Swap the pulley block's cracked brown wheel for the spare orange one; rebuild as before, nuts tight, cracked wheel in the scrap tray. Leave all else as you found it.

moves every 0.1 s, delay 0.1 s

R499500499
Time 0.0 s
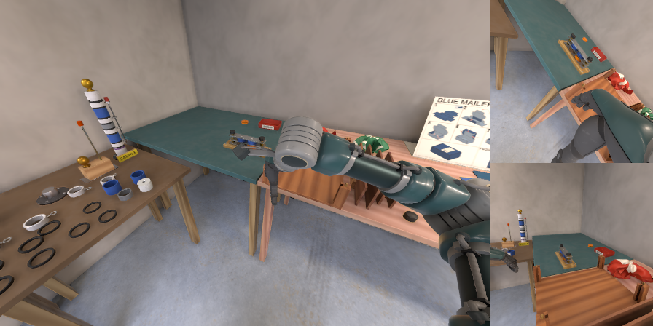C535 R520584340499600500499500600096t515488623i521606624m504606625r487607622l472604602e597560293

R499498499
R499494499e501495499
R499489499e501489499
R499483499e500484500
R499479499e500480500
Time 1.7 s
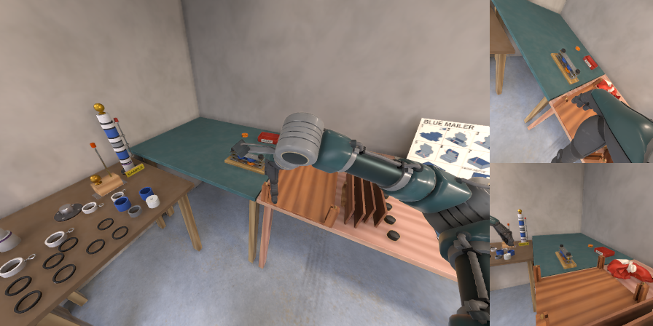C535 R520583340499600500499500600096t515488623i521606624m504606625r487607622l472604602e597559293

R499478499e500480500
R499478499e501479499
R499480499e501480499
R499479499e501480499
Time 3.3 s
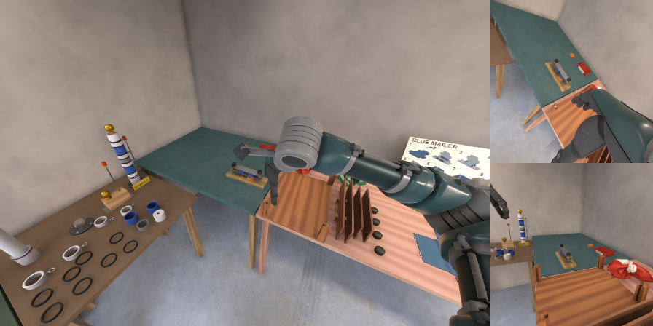C535 R520584340499600500499500600096t515488623i521606624m504606625r487607622l472604602e597559293

Rr500499500
Ri501500500m501500500r500480501l501492504
Ri502500500m502500500r501448487l503463506
Rr502437457l507439486
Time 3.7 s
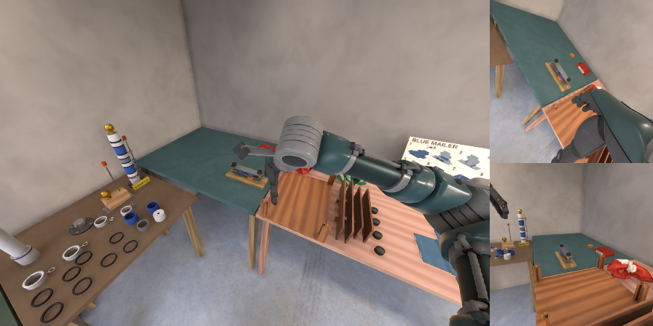C535 R520584340499600500499500600096t515488623i522605624m504606625r487595623l472600605e597559293

Ri502500500r502457447l507445457
Rr502484459l505472452
Rr501498486l501496471
Rr500500498l500500493
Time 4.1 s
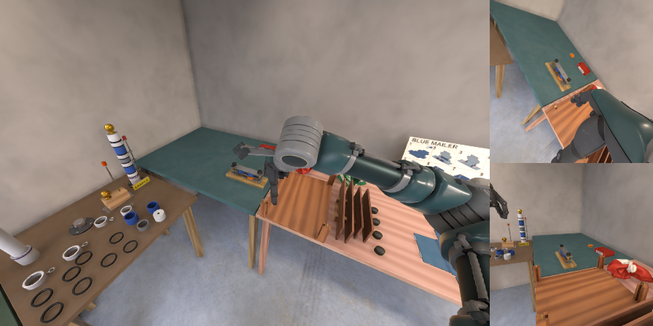C535 R520584340499600500499500600096t515488623i524605624m506606625r490540570l479538565e597559293

R500501499t500502501i500494501m500497500r500500497l500501497
R510507499500503500500t500508501i500489501m500492500l500500498
R522515500500506500500t500511501i500486501m500488500
R533523500500509500500t500512501i500488500m500488500
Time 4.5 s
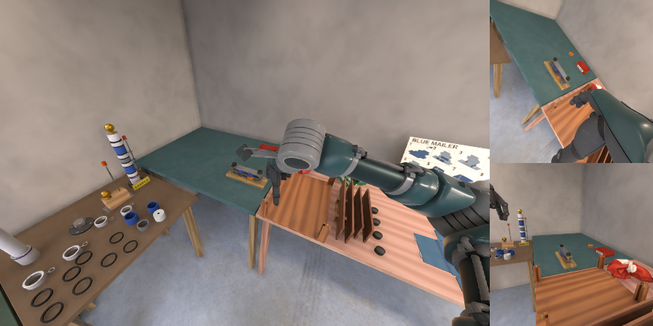C535 R523586340499600500502500600091t515493624i524597626m506601625r490540567l479539560e599560292

R539528501500512500500t500512500i500489500m500488500
R541530501500514500500t500512500i500489500m500488500
R541530501500515499500t500512500i500489500m501488500
R541530501500515499500t500512500i500496500m501489500
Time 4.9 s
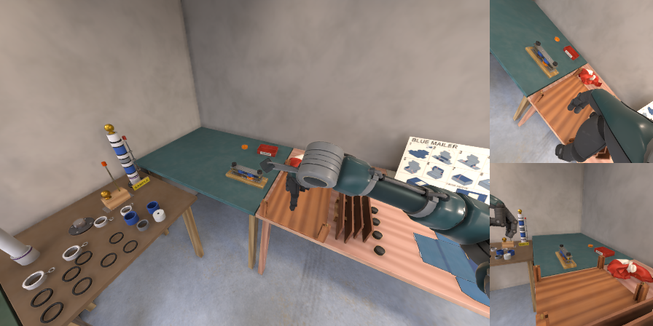C535 R540598341499600500519500598061t515508624i524582626m506586625r490540566l479539560e607566282

R542531501500515499500t500504500i500496500m500495500e518506472
R542530501500514500500t500503500m500496500e516504472
R540528501500513500500t500499500i500499500m500499500e514504474
R535525500500511499500t500509499i499495499m500494499r500501499l500500499e511505478
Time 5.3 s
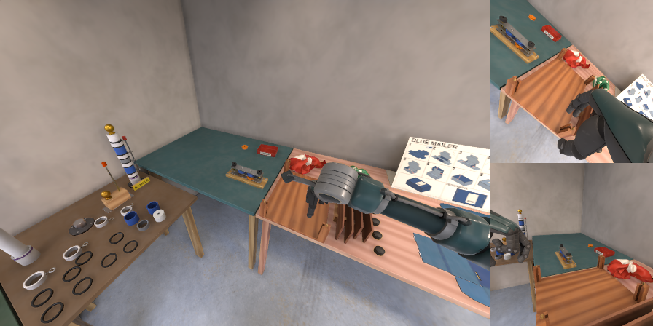C534 R558611341499600500539500592047t515515625i524577626m506578625r490540566l479539560e614569271

R528521500500508499500t500501500i500499500m500499500r500501500l500501500e508503483
R516512500t500507499i500496499m500497499
R505503500501502500500t500498500i500502500m500502500l500500501
hold
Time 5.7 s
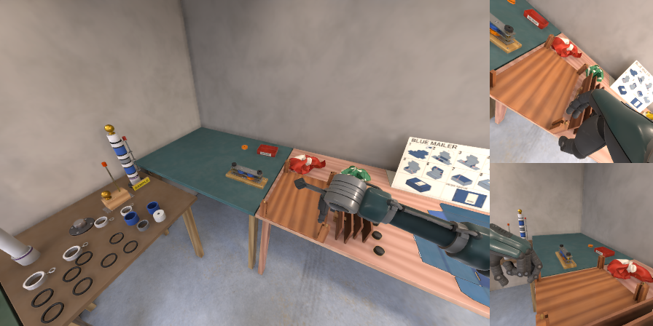C534 R568619342500600500548500588039t515520624i524574625m506575625r490541566l479540559e617571264

hold
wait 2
R498499498
R497498498
hold
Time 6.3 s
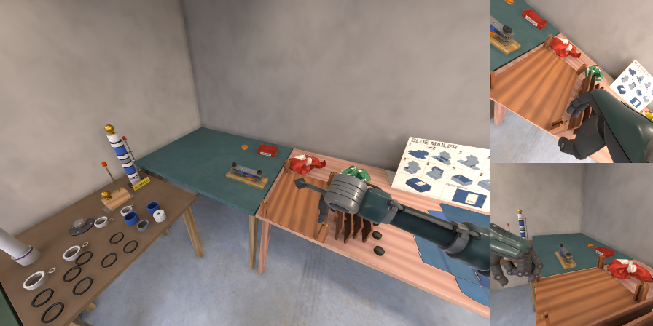C534 R568619342500600500549500587043t515518624i523576625m506576625r490541566l478539560e618571264

hold
hold
B501501500
B506504499
B512509499
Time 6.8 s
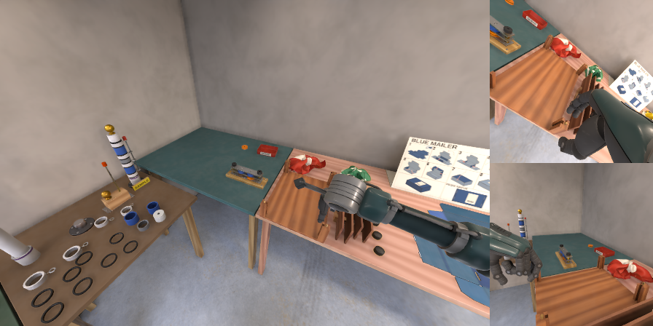C534 R567618342500600500549500587043t515518624i523576625m506576625r490541566l478539560e618571264

R498500500 B520515498
B526520498
B532524496
B537528496
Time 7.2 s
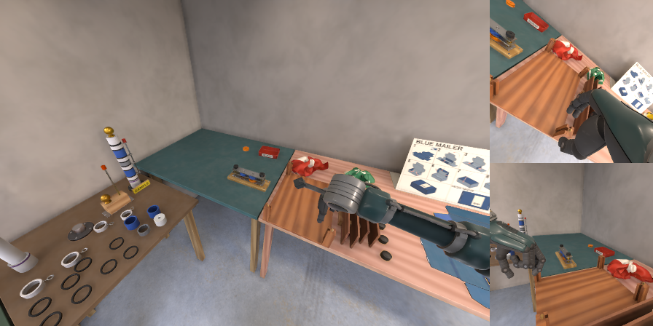C534 R567618342500600501549500587043t515518624i523576625m506576625r490541566l478539560e617571265

B542531495
B547535495
B551537495
B553540495
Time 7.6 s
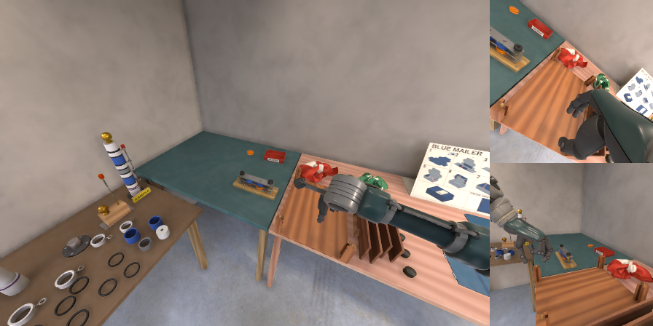C534 R567619342500600500549500587043t515518624i523576625m506576625r490541566l478539560e617571265

B555541494
B557542494
B558543494
B558543494
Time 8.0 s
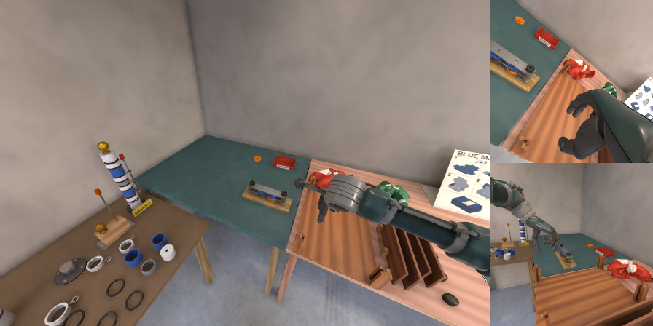C534 R567618342500600500549500587043t515518624i523576625m506576625r490541566l478539560e618571265

B557542493
B555541494
B553540494
B550537495
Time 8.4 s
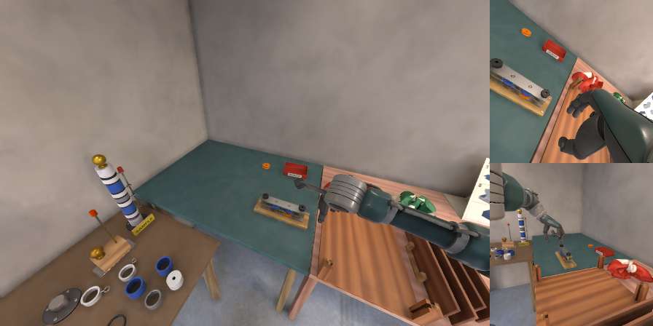C535 R568619341500600500549500587043t515518624i523576625m506576625r490541566l478539560e618571264

B546534495
B541531496
B536527496
B531523496
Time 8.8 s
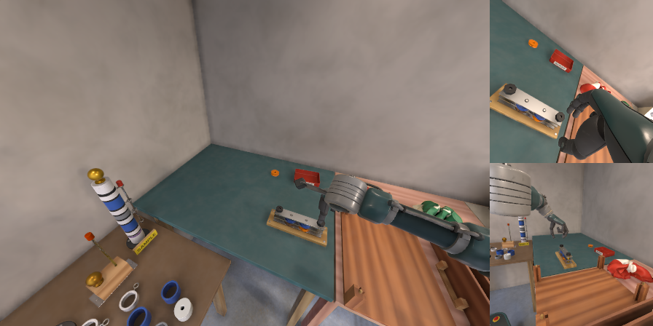C535 R568619341500600500549500587043t515518624i523576625m506576625r490541566l478539560e618571263

B525519497
B519514498
B512509499
B506504499
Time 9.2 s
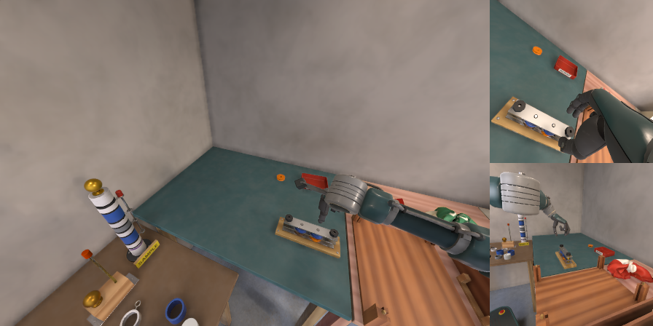C535 R568618341500600500549500587043t515518624i523576625m506576625r490541566l478539560e618571263

hold
hold
hold
hold
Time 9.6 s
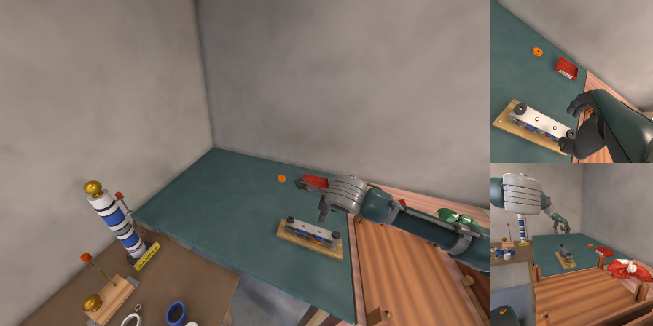C534 R568618341500600500549500587043t515518624i523576625m506576625r490541566l478539560e618571264

R490495506500501500500
R483490512500504500500
R477492517500509500500
R476497518500514500500
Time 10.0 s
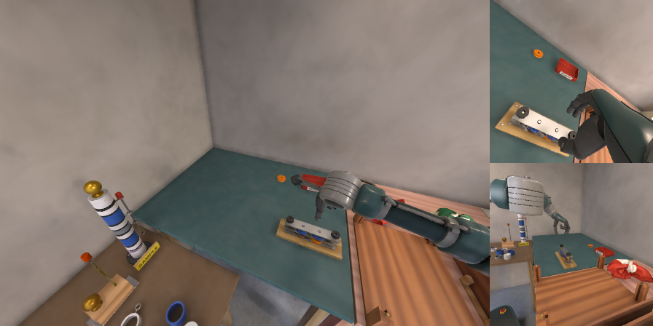C534 R564617344500600500551500586043t515518624i523576625m506576625r490541566l478539560e615571269

R476499517500517499500
R478500516500518499500
R479502515500518500500
R481505513500518500500
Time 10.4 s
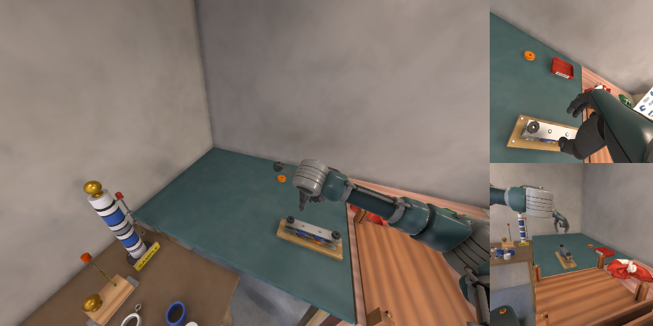C535 R555616352500600500569500572043t515518624i523576625m506576625r490541566l478539560e604575284

R485512510500517499500e474506523
R489520506500517499500e480503517
R494527502500516500500e486503511
R498531500500514500500e490508506
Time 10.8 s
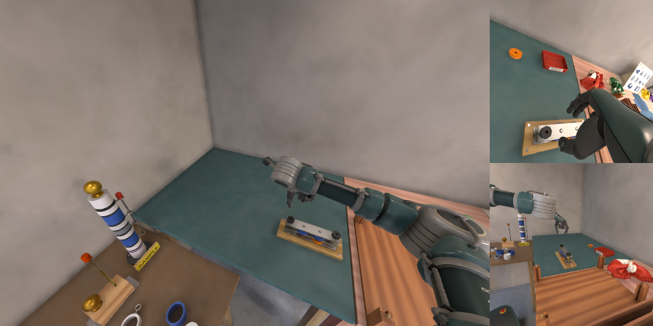C535 R549621356500600500585500553043t515518624i523576625m506576625r490541566l478539560e594577294

R500529499500508500500
R499524499
R499513498
R499504498501500500500
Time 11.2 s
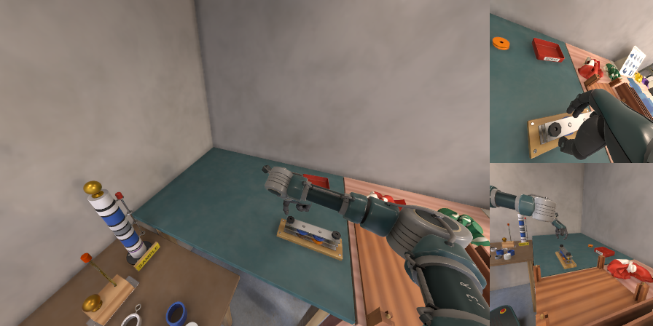C535 R549633357500600499591500541043t515518624i523576625m506576625r490541566l478539560e591581296

R499499499
hold
hold
hold
R499508499
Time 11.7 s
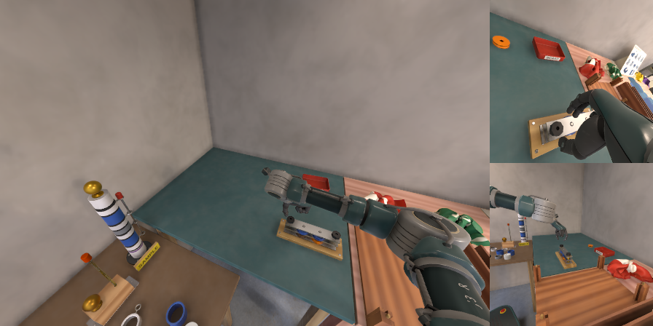C535 R549634357500600500591500541043t515518624i523576625m506576625r490541566l478539560e591582295

R499518500
R500523500
R499522500
R499519499500501500500
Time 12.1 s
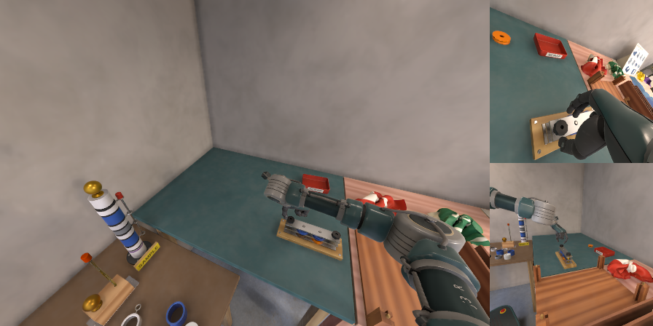C535 R549641357500600500591500541043t515518624i523576625m506576625r490541566l478539560e590584295

R499514499
R499507499500500500500
hold
hold
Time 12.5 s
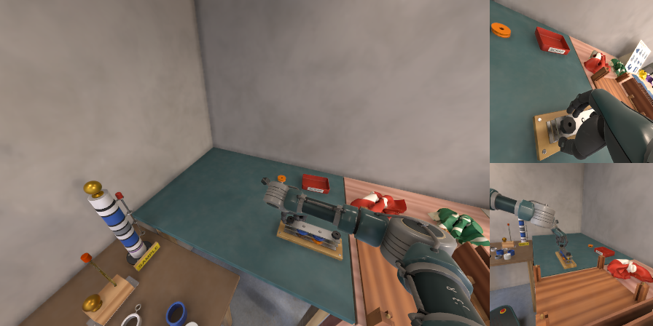C535 R549647357500600500592500540043t515518624i523576625m506576625r490541566l478539560e589587295

hold
hold
R500499499
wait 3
R499500499
R498502499
R498503499
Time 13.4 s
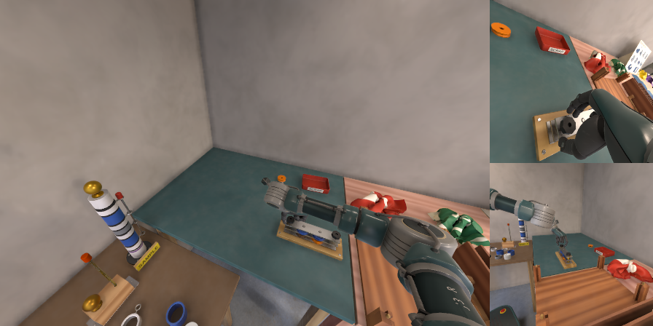C535 R549647357500600500591500540043t515518624i523576625m506576625r490541566l478539560e589587295

R498503499
R499503499
R499504499
R499504499
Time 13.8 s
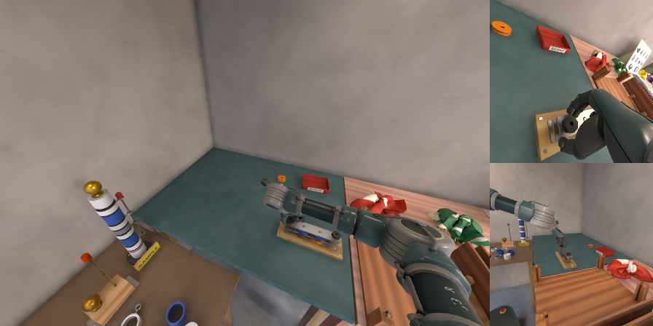C535 R549648357500600500591500540043t515518624i523576625m506576625r490541566l478539560e589588295

R499499498m500501501
hold
hold
Rm500501501
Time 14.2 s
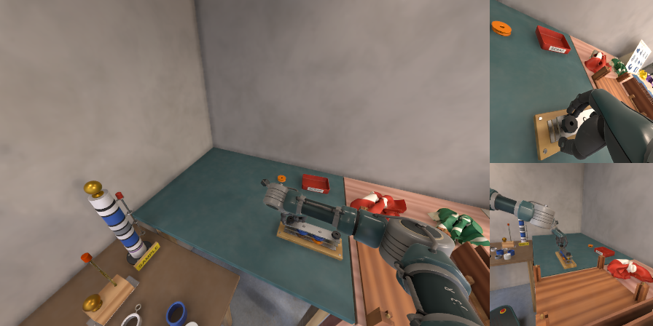C535 R549648357500600500591500540044t515517624i523576625m506576625r490541566l478539560e589588295

hold
Rm500501501
R500498499
R500496499
R499495499
R499496499
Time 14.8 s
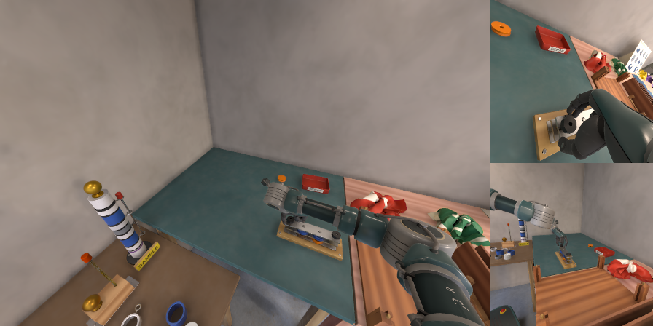C535 R549648357500600500591500540044t515517624i523576625m506577626r490541566l478539560e589588294

R499498499t500505500i500496500m500494499
R499500499
Ri500496500m500494499
Rt500504500i500496500m500495500
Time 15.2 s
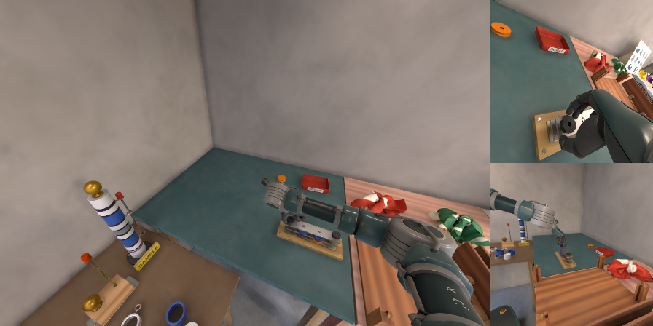C535 R549647357500600500591500540036t515521624i523573625m506572625r490541566l478539560e589588294

Ri500496500m500496500
Rt500503500i500496500m500496500
Rt500503500i500496500m500495500
Rt500504500i500496500
Ri500496500m500501500
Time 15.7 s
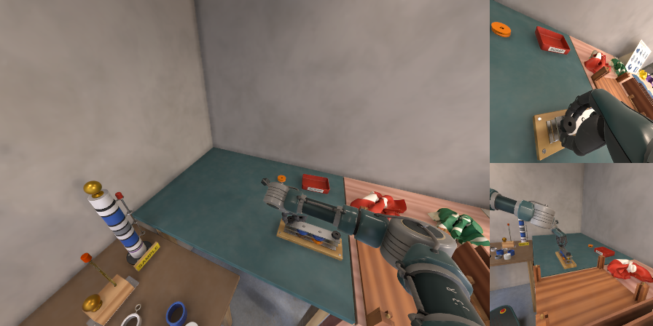C535 R549647357500600500591500540026t515525624i523567625m506566626r490541566l478539560e589588294

Rt500506499i500498500m500496499l501500499
R499500499500495500500t502522493i499490497m499489495r500500497l501500497
R499500499500485500500t503529489i498486495m499484493
R499499499500474500500m499486494r500500497
R499499499500463500500t502528489i498485495m500485494r500500497l501500497
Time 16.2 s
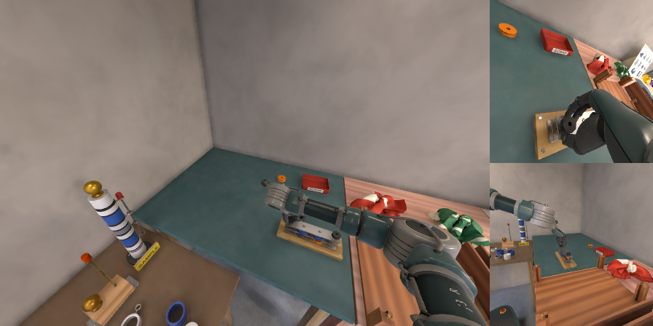C535 R549647357500600500587500549022t516528624i523566625m506565625r490541564l479539558e591587293

R499499500501455501500t502528489i498484495r500500497e531485476
R499499500501449501500t502529489m500485494
R498499499500445501500t503532487i498483494m499484493r500500497l500500498
R497500499500443501500t503534485i498482494m499483493l500500498e526481474
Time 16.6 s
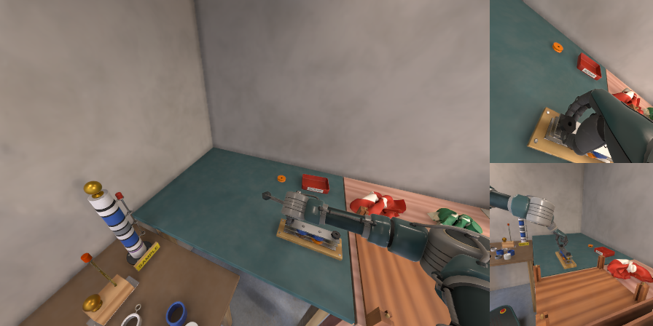C534 R549648357500600500543500590022t516528624i523566625m506564625r490540561l479539555e603582284

R497500499500455501500t504538483i498480493m500481492r500501497l500500498
R498499499501477501500t504538482m500481491l500501498
hold
R497500498500499500500r499501498
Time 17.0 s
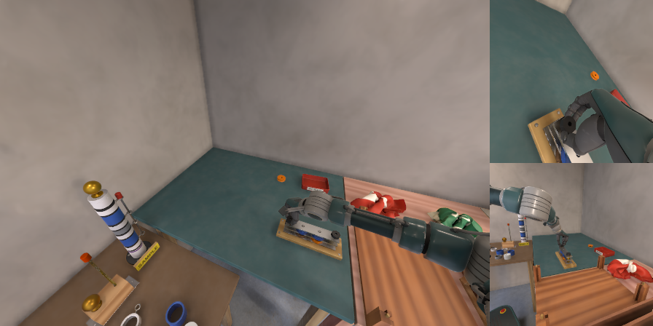C535 R549647357500600500483500599021t515528624i524565625m507564625r491541558l479539553e609576277

hold
Rr499501499l500501499
Rt502520493i498490497m501490496
R497500498t500499500i500499500m500499500r501500501l500500501
R498500496i500501500m500501500l500499501
R498500494t500499500i501502500m499501500
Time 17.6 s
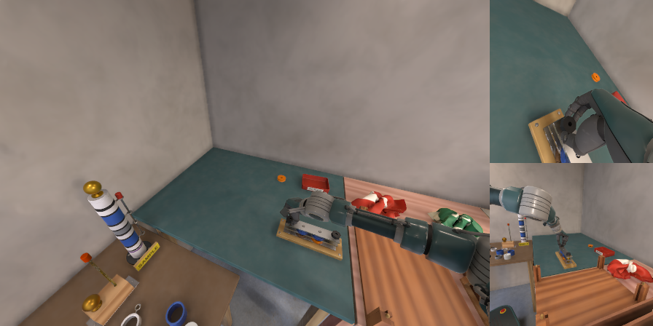C535 R549647357500600500482500598023t515527624i523566625m505565625r490542556l478541551e610576276

R499500492t500499500i500502500m500501500
R499500491t500498500i500501500m500501500
R499500492t500492500i500507500m501506499r500499502l501500502
R499501494t500491500i499508499m502506498r500497503l500500503
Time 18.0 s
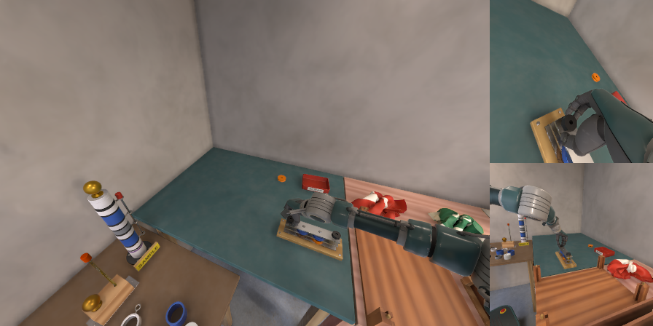C535 R549647355500600500482500598030t515526624i524572626m504571626r491542557l478540552e611576275

Ri499508499m502505498r499499506l500499503
Rl501498503
Ri500499500m501500499r500500503l501498503
Ri500496500r500500502
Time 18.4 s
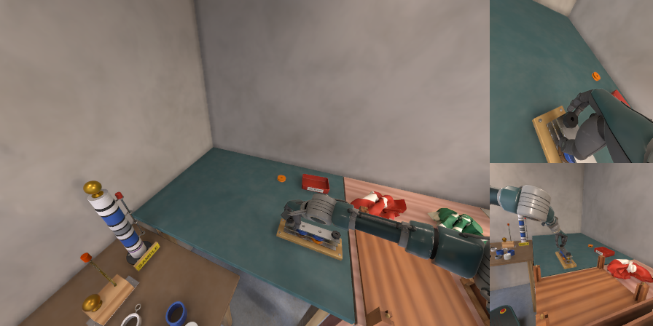C535 R549647354500600500482500598047t514517624i523581625m506579625r490540563l478539556e611576275

Rm501498500r500500502
R499500499l500501501
Ri500498500m500498500r500500502
R498500499m500497500l500501501
Rl500500501
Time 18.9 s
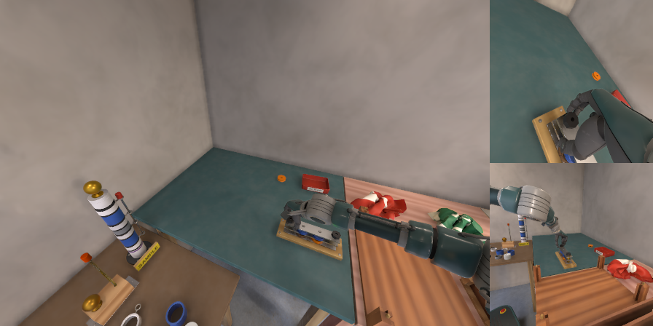C535 R549647354500600500483500598046t515517624i523577625m507579625r490540565l479539558e611576275

Rm500497501l500500501
hold
R495500498m500497501
R488500497i501499501e496499506
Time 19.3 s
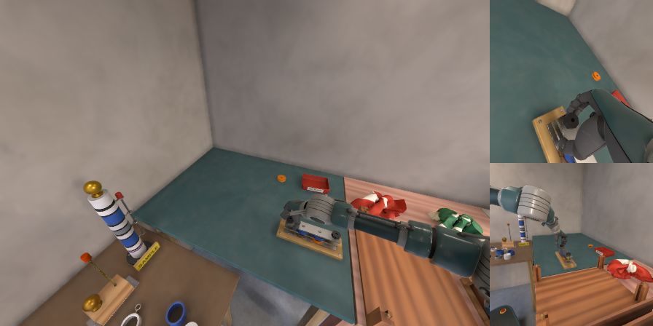C535 R549647354500600500483500598045t514517624i523576625m507578626r490540566l479539559e611576275

R483499490
R483499480m500496499
R494499475i499500500
R510499475m499495498
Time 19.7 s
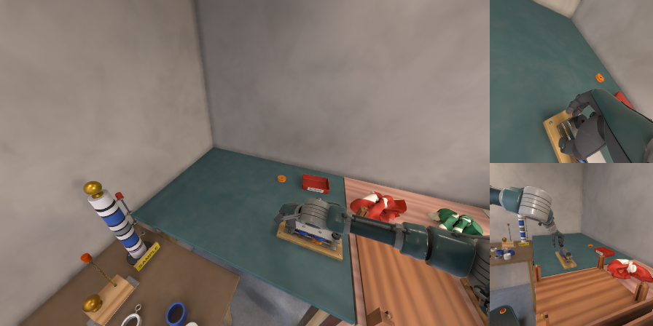C535 R543648349500600500482500598044t515517624i524576626m507577626r490540566l479539559e610577276

R523499484m499499499
R531500496m499500500
R531502511
R522503522m499505501
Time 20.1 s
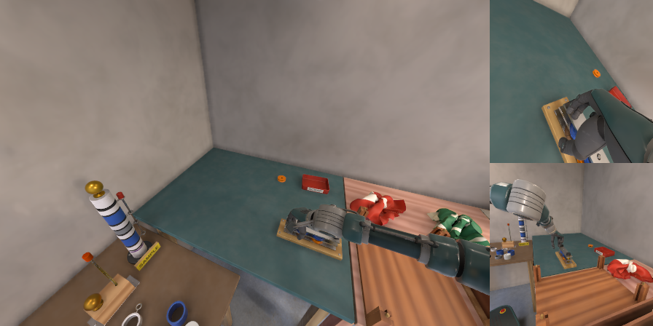C534 R553647345500600501482499598042t515517624i523576626m507573624r490540566l479539559e616575269

R506502526m499503501
R488500525i501509500m500502500e488501522
R473499515i502509500
R463498503i503509500
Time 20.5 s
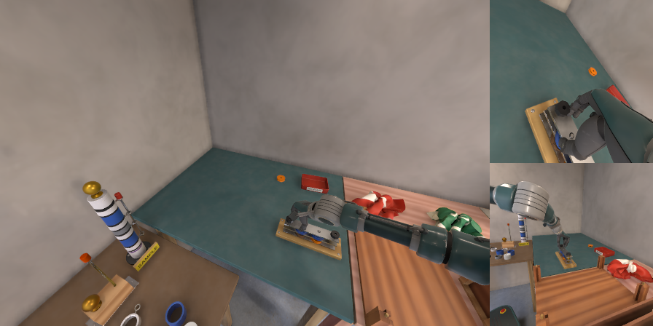C535 R554647354500600500483500599043t515517624i522575625m506577625r490540566l479539559e613574271

R466498488i503502500
R478498479i501499500m500499500
R495498475i499497500
R510499476m500497500
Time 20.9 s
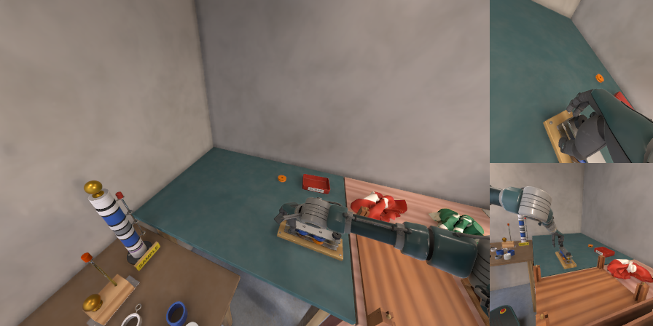C535 R543647349500600500483500598046t515517624i525579625m506578625r490540566l479539559e611576276

R522500485i499498500m500499500
R531501496m499498500
R533502511i500499500
R524503522e500494502
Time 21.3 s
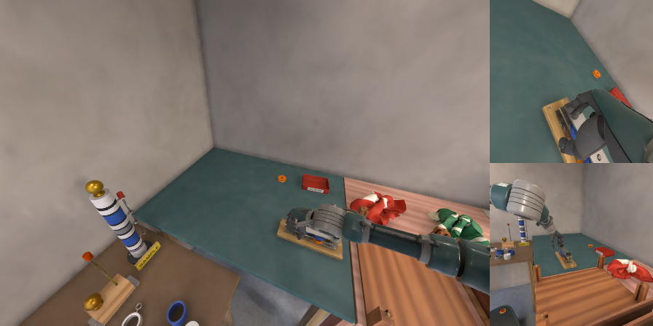C534 R553646345500600501482499598043t515517624i524577625m507573624r490540566l479539559e616575269

R506502526m499503501
R488501525i501507501m500501500
R482500517i502508501
R485498507i503508501
